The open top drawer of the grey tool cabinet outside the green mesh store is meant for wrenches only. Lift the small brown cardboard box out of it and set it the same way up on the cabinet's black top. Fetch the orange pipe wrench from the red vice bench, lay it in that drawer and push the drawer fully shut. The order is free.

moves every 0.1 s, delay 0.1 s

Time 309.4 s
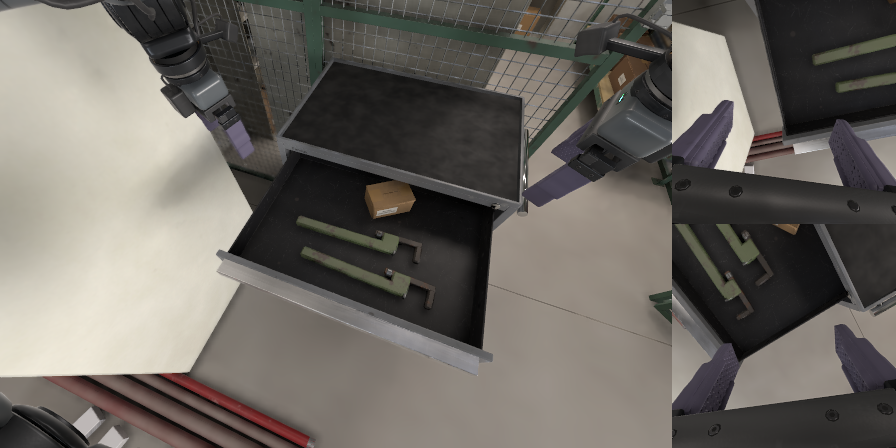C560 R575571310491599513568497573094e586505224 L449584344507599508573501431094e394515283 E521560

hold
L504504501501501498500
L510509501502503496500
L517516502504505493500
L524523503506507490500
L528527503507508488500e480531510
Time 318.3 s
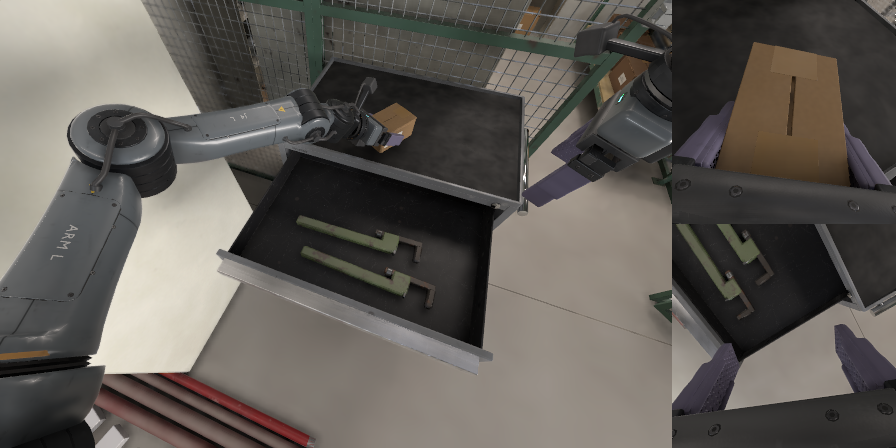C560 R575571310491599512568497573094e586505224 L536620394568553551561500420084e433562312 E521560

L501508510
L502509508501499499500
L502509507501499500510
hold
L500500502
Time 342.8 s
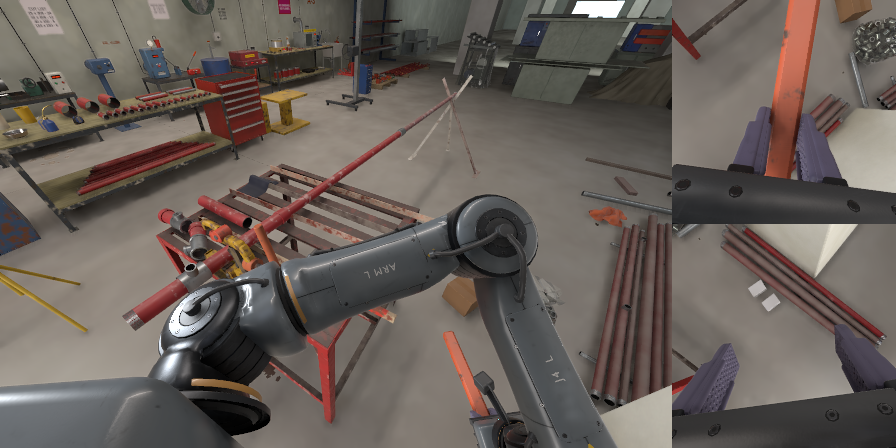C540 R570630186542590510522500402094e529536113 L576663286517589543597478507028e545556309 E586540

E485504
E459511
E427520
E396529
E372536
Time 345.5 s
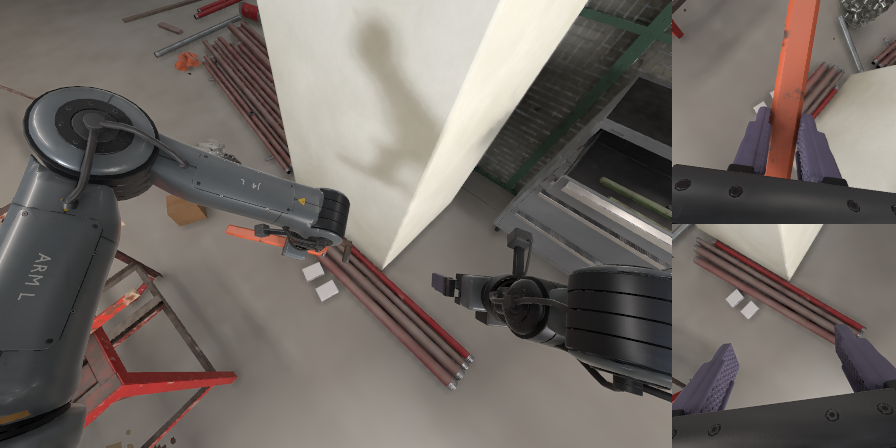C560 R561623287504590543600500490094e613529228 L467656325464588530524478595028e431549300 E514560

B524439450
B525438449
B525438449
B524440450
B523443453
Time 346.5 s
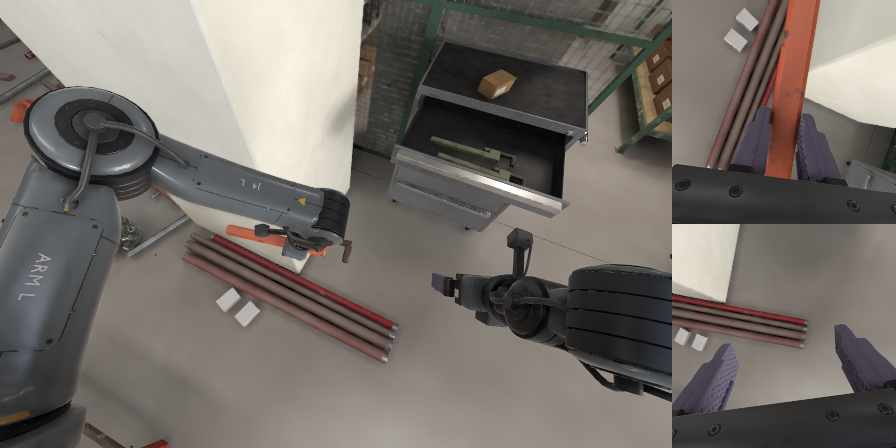C560 R561623287504590543600500490094e614530227 L468656325464589530524478595028e433549301 E514560

B507483486
B504492494
B503498498
B506499498
B513497497
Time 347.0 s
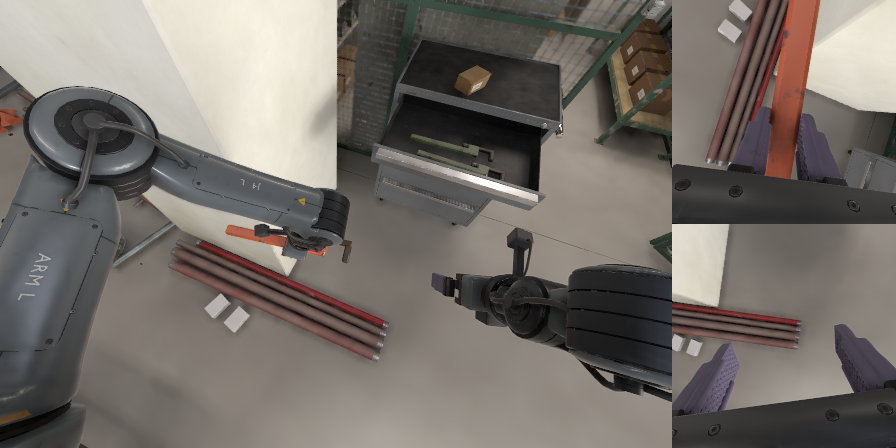C560 R561623287504590543600501490094e617529226 L467656325464588530524478595028e436549302 E514560

B520495495
B525493493
B531491491
B537489489
B542488488
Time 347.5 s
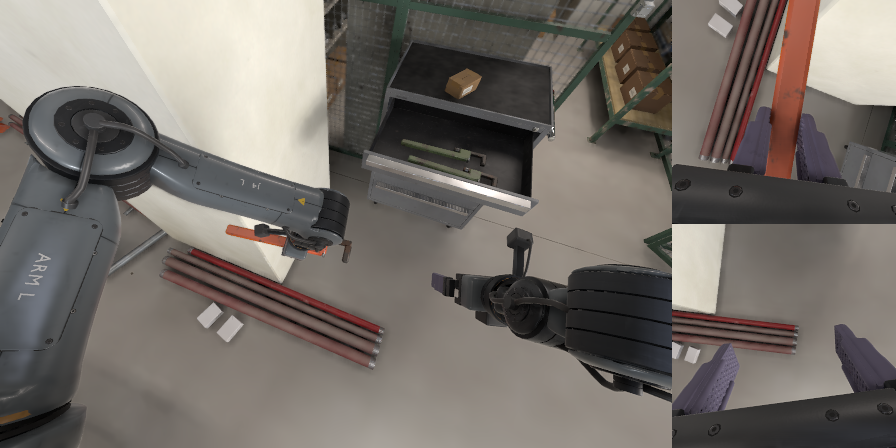C560 R561623287504590543600500490094e616529225 L467656325464589530524478595028e435549300 E514560

B546487487
B550486486
B554484485
B558483484
B561483483
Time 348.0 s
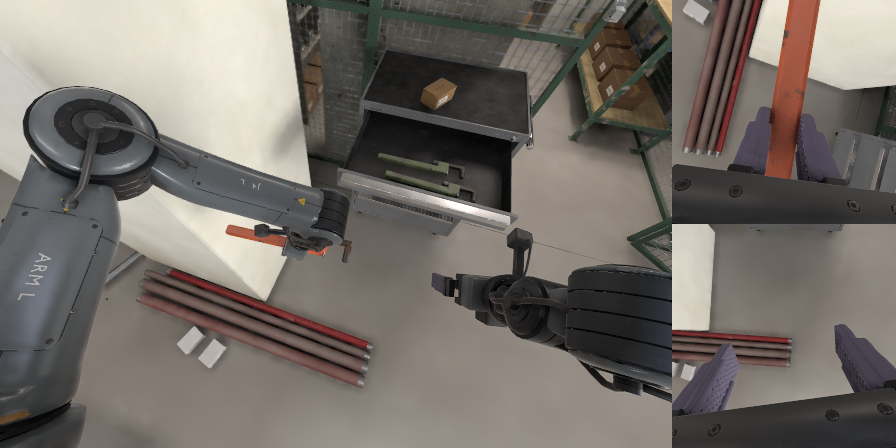C560 R561623287504590543600500490094e615529224 L467656325464589530524478595028e434549299 E514560

B564482482
B566481481
B567481481
B568481481
B568481481
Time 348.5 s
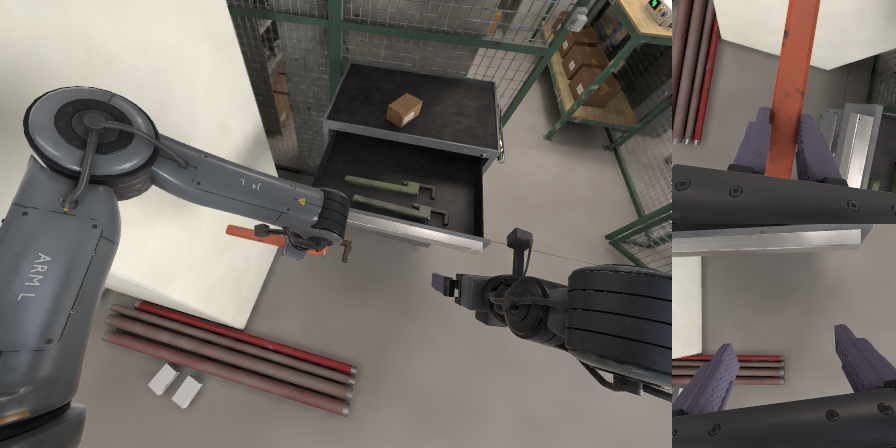C560 R561623287504590543600500490094e615529223 L467656325464589530524478595028e433549298 E514560

B568480481
B568480481
B567481481
B565482482
B562482483
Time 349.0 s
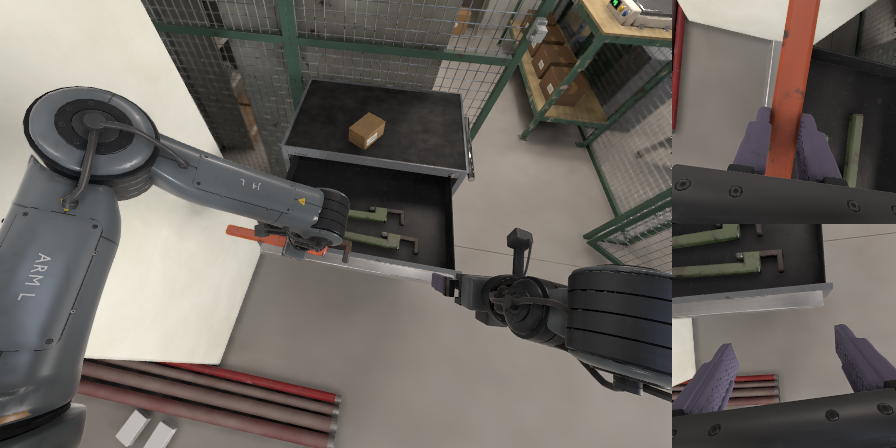C560 R561623287504590544600500490094e615530223 L467656325464589530524478595028e434549298 E514560

B560483483
B557484484
B553485485
B548486486
B544488487
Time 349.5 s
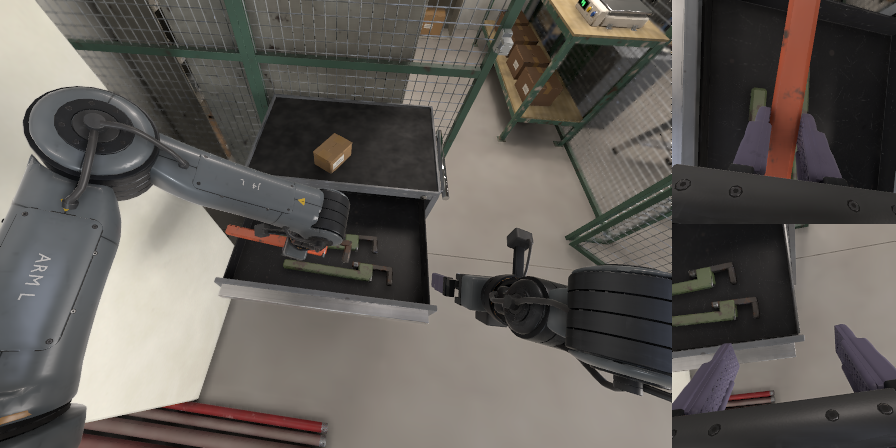C560 R561623287504590543600500490094e617530226 L467656325464589530524478595028e436549302 E514560

B539489489
B534491491
B529492492
B523494494
B517495495
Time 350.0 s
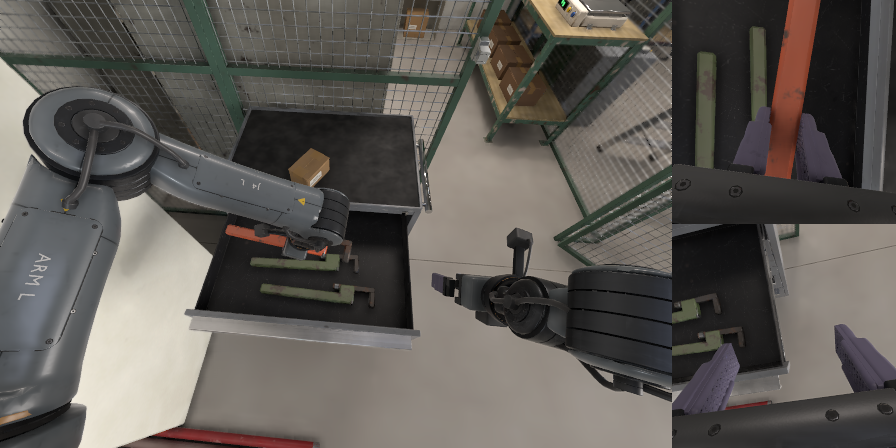C560 R561623287504590543600500490094e617530226 L467656325464589530524478595028e436549302 E514560

B511497497
hold
hold
hold
hold
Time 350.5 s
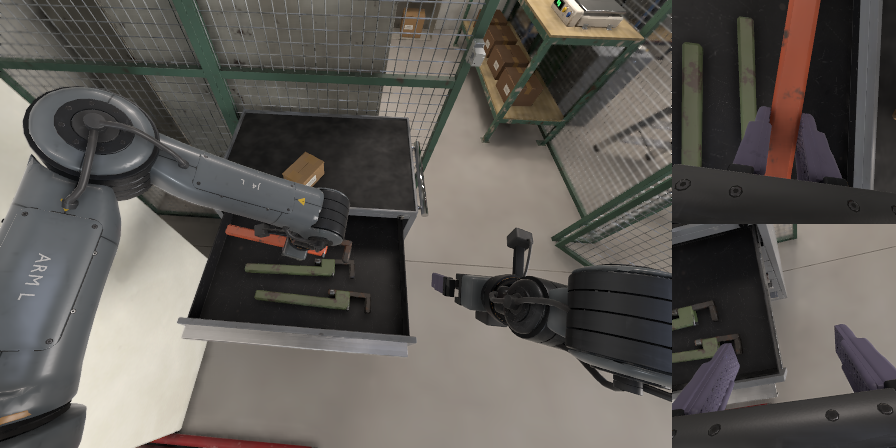C560 R561623287504590543600500490094e617529226 L467656325464589530524478595028e436549302 E514560

hold
R496510498 L500503508499499500500
R492521495 L500511517498497501500
R488532493e497523524 L500519527497495501500
R485540491e494529530 L502524533496494500500
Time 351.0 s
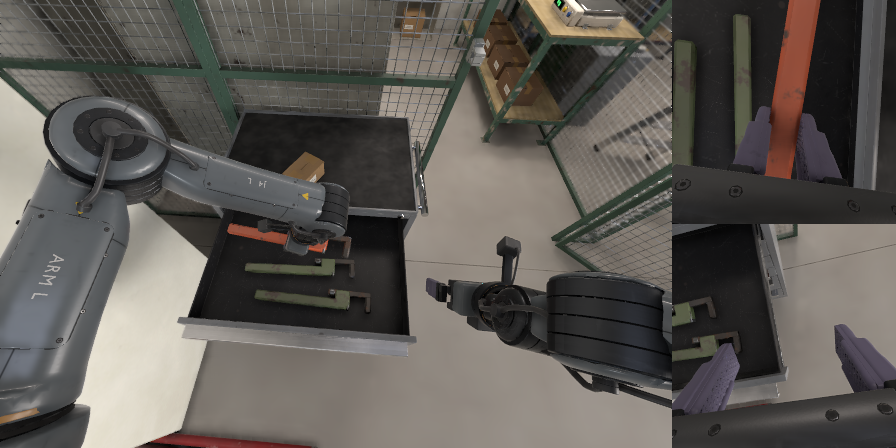C560 R558632285504590543600500490094e616535232 L467662332462589525520482596028e439554303 E514560

R482544487 L500528531495494501500
R480543482499500500500 L500530525496495501500
R478540478498500500500 L501532516497495501500
R477538474497499501500e480535531 L501532509497496500500
R476534470496499501500e478538529 L500527503497497500500
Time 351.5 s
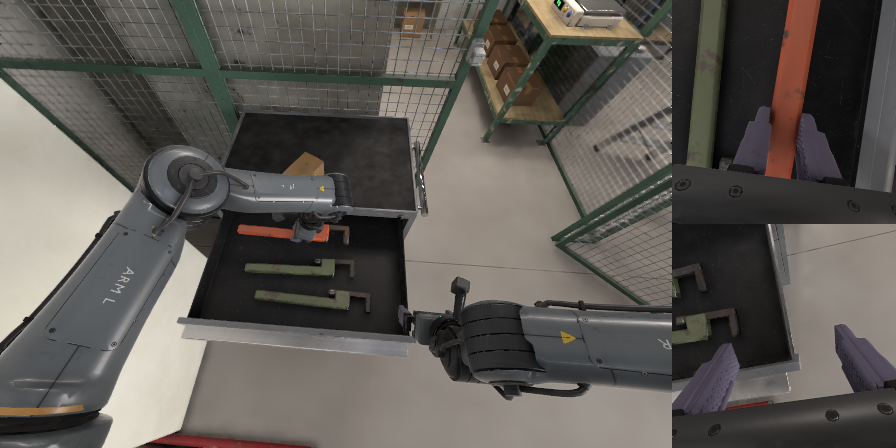C560 R548653276504591541600500490094e608546248 L468679343459590513511490599028e447568303 E514560

R475530467496500500500e469532530 L500522501
R474527465495499500500e460527531 L501517501500499500500
R474525464495499500500e455527528 L500514501
R474527466495499500500e452529524 L500512501
R475532471495500501500e453528519 L500513501500500500513e503515496
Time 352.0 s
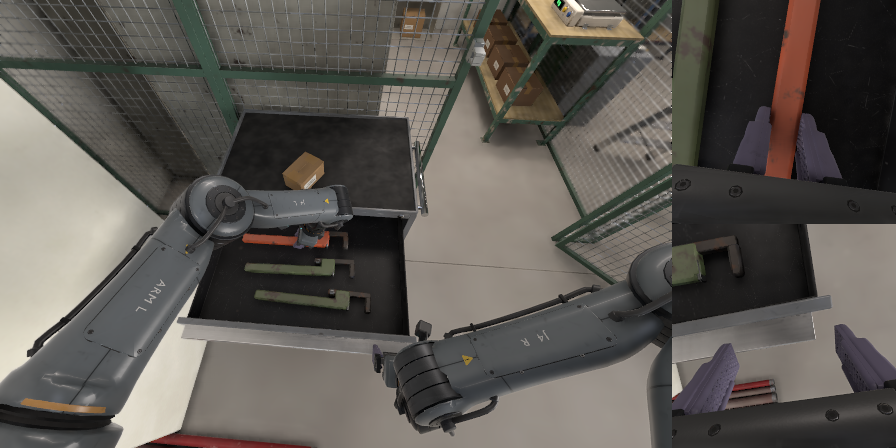C560 R533669257503594533600500492094e589564265 L467691343459591510508493599028e453580301 E514560

R478537483497500501500e464532511 L500508501e501512497
R483539493
R488532499499500500500
R493522501
R497511501
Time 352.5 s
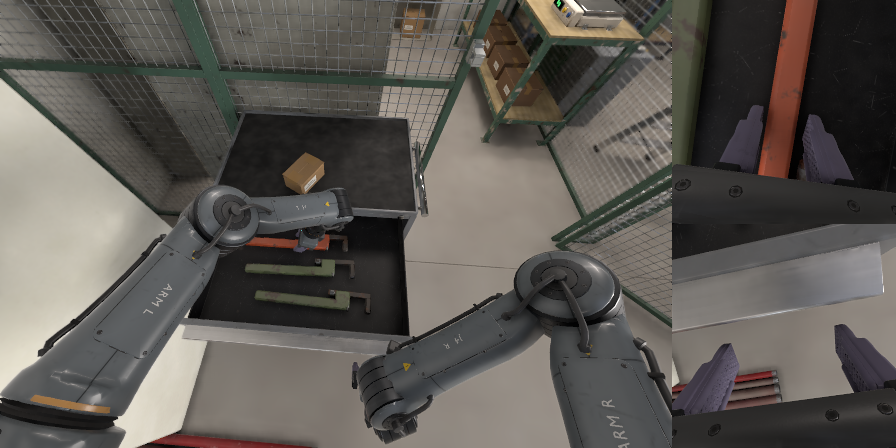C560 R524688250502596529600500492094e573582270 L467694343459590510508493599041e454585299 E514560

hold
hold
R500499500
L500499500
L500491500
R500499501 L500480500
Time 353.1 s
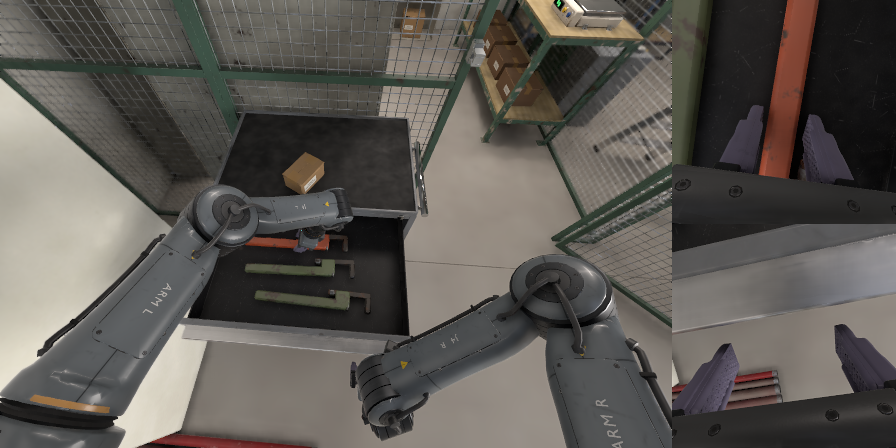C560 R523690250502596529600500492094e573584269 L467694343459591510508493599041e453584300 E514560

R500499509e509501497 L499469500
R501500517e519504493 L497462498501500500539
R502500520e519501494 L488461494502500500500
R502500522 L478465489504500500500
R502500528501500500500 L469469485506500500500
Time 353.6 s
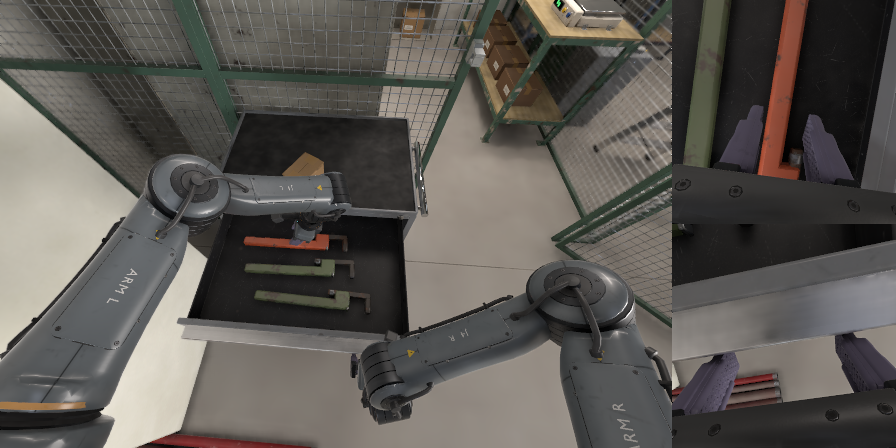C560 R524690256502596529600500492094e578584267 L465677342459590512508491599045e444570303 E514560

R503500540503500500500 L467472485507500500500
R503499547503500500500 L468474486507500500500
R503499550503500500500 L470477486506500500500e466479495
R504498550503500500500 L476483489504500500500e473482494
R504498549503500499500e500490502 L484488493502500500500
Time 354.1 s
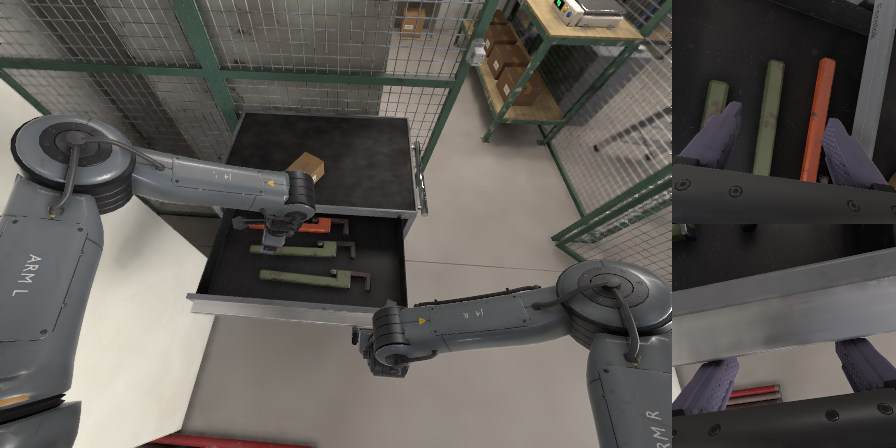C560 R525690275502595531600500492094e584580266 L448662333460588523508478597080e421556303 E514560

R504497549504500499500e497491503 L492494497501500500500
R504497550e496494502 L498498500
R504497550503500499500e495496503
R504496550504500500500e492496503
R504496549504500500500
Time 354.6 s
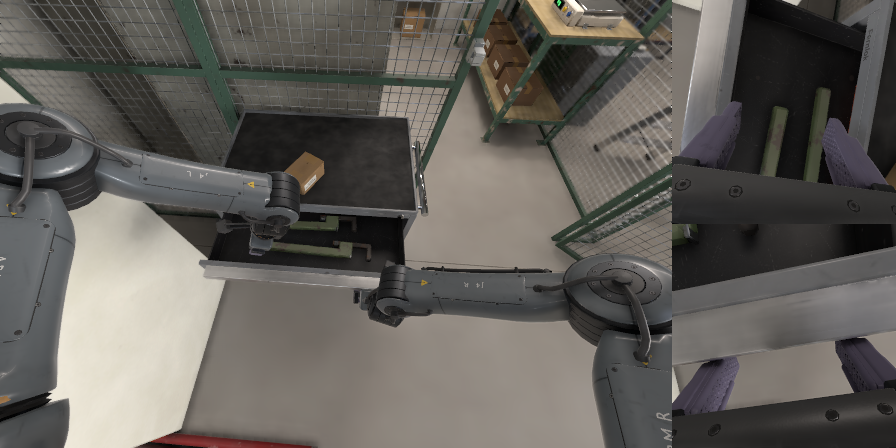C560 R527690303503594535600500492094e582577267 L444659331460588525508476597080e416553301 E514560

R504496549504500499500
R504496550504500499500
R504496550
R504496549503500499500
R503496546504500499500
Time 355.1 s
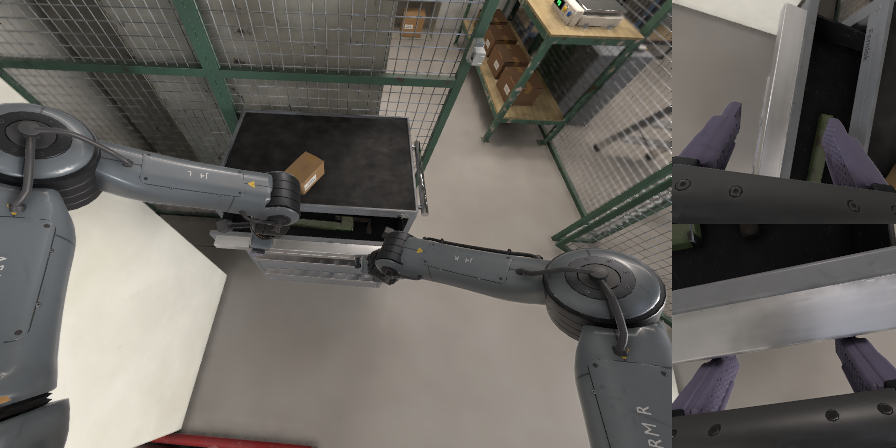C560 R529690325503592538600500492094e577578269 L444659331460588525508476597080e416553302 E514560

R503496537
R502496528503500500500
R501497521e488500503
R501497518e488500503
R501497517e491504502
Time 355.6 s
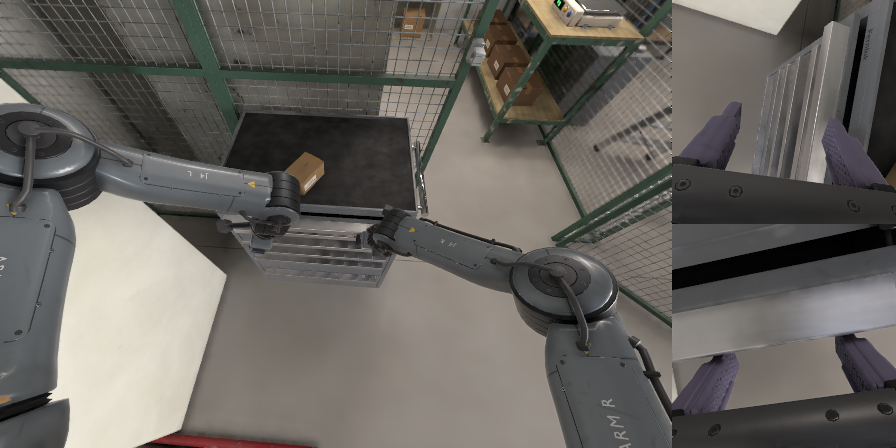C560 R531690343503591542600500492094e569581271 L444659331460588525508476597080e416553302 E514560

R501497515e495506500
R501499507e498505500
hold
hold
hold
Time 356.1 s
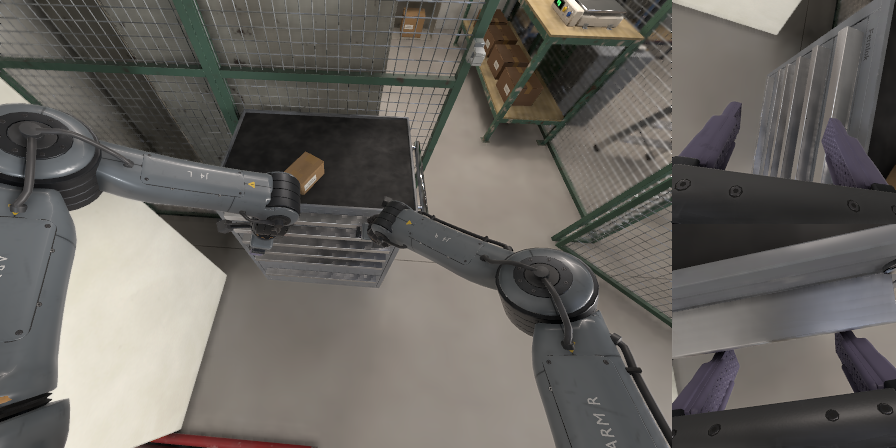C560 R531689348503591542600500492094e566582271 L444659331460588525508476597080e416553302 E514560

hold
hold
L500499502
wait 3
R500497492
R499492481
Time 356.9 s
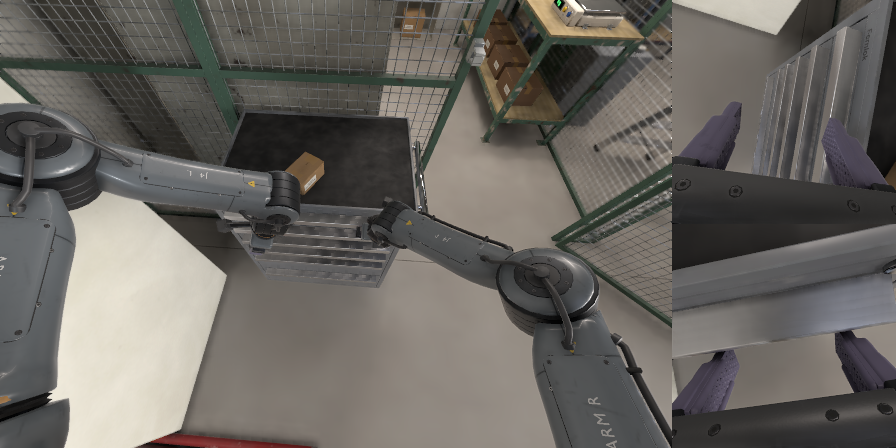C560 R531688348503590543600500492094e566582271 L444659332460588525508476597080e416553301 E514560

R498487468
R498484460
R497482458
R497483460
R498487468
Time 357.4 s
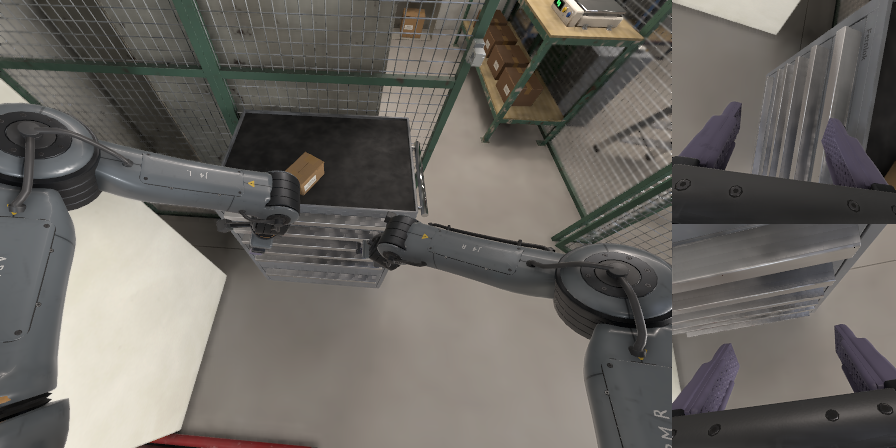C560 R529680329503590543600500492094e579574269 L444659332460588525508476597080e416553301 E514560

R498491478e507490498
R499496489
hold
hold
hold
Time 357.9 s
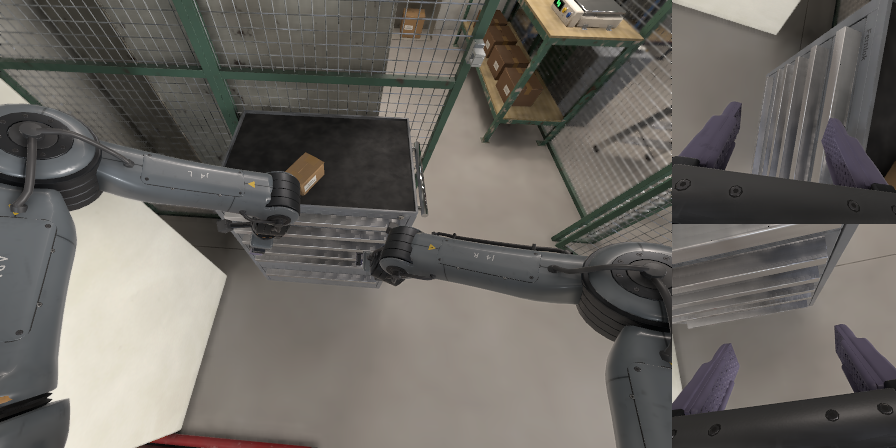C560 R529677321503590543600500492094e583571267 L444659332460588525508476597080e416553301 E514560

hold
hold
hold
hold
hold
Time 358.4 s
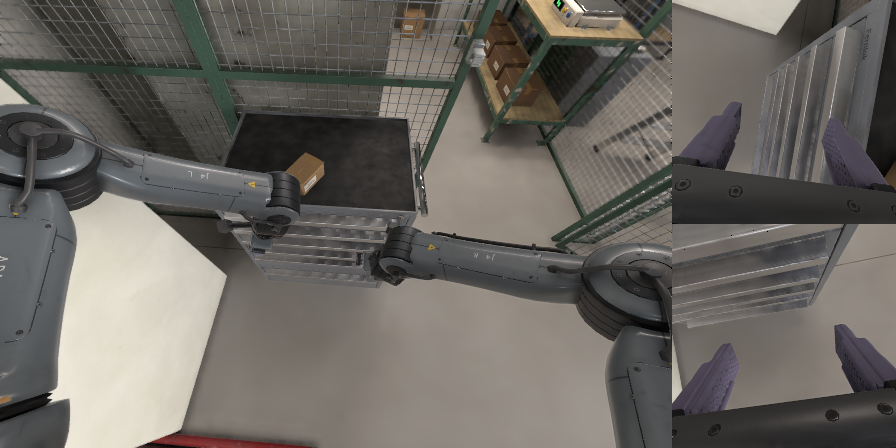C560 R529677321503590543600500492094e583571267 L444659332460588525508476597080e416553301 E514560

done
